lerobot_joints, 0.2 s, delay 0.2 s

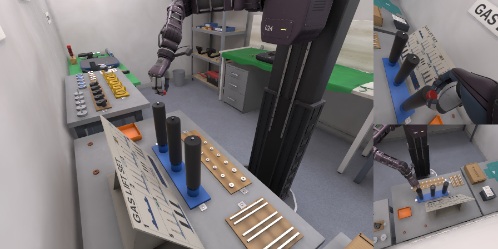R joints 87 50 -110 105 55 -39 45, 525 -139 279, 0 0 -100, 88 47 0, 18, tips 13 24 104, 20 54 105, 5 54 105, -8 34 48, -18 34 44. Torso joints 828. Base. Camera 784 490 561, -42 -73 -54, -86 51 -2
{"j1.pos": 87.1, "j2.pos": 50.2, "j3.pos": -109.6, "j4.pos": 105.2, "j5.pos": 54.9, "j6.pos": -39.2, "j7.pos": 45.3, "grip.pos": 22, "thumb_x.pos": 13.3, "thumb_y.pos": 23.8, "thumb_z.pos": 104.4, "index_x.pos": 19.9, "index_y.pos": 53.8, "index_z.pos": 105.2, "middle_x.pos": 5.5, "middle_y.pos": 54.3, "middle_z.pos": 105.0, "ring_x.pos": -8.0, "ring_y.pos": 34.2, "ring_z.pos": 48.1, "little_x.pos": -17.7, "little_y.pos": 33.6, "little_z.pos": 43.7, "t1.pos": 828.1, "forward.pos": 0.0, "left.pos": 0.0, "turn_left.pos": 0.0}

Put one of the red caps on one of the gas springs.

{"j1.pos": 88.4, "j2.pos": 46.3, "j3.pos": -110.3, "j4.pos": 98.7, "j5.pos": 60.1, "j6.pos": -37.4, "j7.pos": 41.4, "grip.pos": 4, "thumb_x.pos": 13.9, "thumb_y.pos": 32.8, "thumb_z.pos": 102.1, "index_x.pos": 19.1, "index_y.pos": 48.5, "index_z.pos": 103.6, "middle_x.pos": 5.3, "middle_y.pos": 49.8, "middle_z.pos": 103.4, "ring_x.pos": -8.1, "ring_y.pos": 33.8, "ring_z.pos": 48.6, "little_x.pos": -16.8, "little_y.pos": 33.9, "little_z.pos": 44.3, "t1.pos": 826.9, "forward.pos": 0.0, "left.pos": 0.1, "turn_left.pos": 0.0}
